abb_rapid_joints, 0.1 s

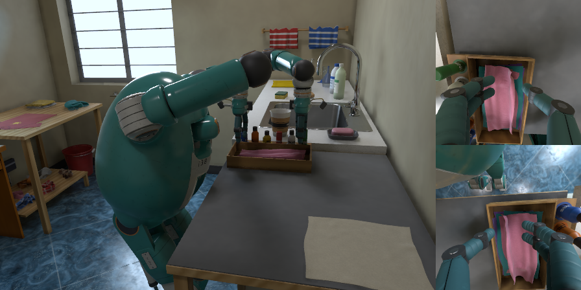R joints 129 10 -78 101 108 -78 24, 223 170 111, -1 1 -100, -5 100 1, 45, tips 0 -32 146, 12 31 147, -12 31 147. L joints 105 71 -76 113 -78 88 -22, 440 195 116, 1 1 -100, 5 -100 -1, 45, tips 0 32 146, 12 -31 147, -12 -31 147. Torso joints 452. Base. Camera 516 -1000 524, -29 89 -35, 95 30 -4
T_ROB_R: MoveAbsJ [129.4,9.7,-78.0,101.1,108.1,-78.0,24.2], vmax, fine, tool0;
T_ROB_R: g_MoveTo 45.2;
T_ROB_R: Set_thumb [0.0,-31.8,145.8];
T_ROB_R: Set_index [11.5,30.5,147.0];
T_ROB_R: Set_middle [-11.5,30.6,147.2];
T_ROB_L: MoveAbsJ [105.1,71.4,-76.3,113.3,-77.8,87.7,-22.1], vmax, fine, tool0;
T_ROB_L: g_MoveTo 45.5;
T_ROB_L: Set_thumb [0.0,31.9,146.0];
T_ROB_L: Set_index [11.5,-30.7,147.0];
T_ROB_L: Set_middle [-11.5,-30.8,146.9];
Set_torso [451.9];
Set_base [0.0,0.0,0.0];

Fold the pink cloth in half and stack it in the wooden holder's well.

T_ROB_R: MoveAbsJ [129.5,10.3,-77.7,101.5,108.5,-78.3,24.3], vmax, fine, tool0;
T_ROB_R: g_MoveTo 50.3;
T_ROB_R: Set_thumb [0.0,-34.1,145.8];
T_ROB_R: Set_index [11.5,32.7,146.9];
T_ROB_R: Set_middle [-11.5,33.3,147.1];
T_ROB_L: MoveAbsJ [105.5,71.1,-76.1,113.1,-77.5,88.1,-21.8], vmax, fine, tool0;
T_ROB_L: g_MoveTo 48.9;
T_ROB_L: Set_thumb [0.0,33.9,146.0];
T_ROB_L: Set_index [11.5,-32.6,146.9];
T_ROB_L: Set_middle [-11.5,-32.6,146.9];
Set_base [0.0,-0.1,0.0];
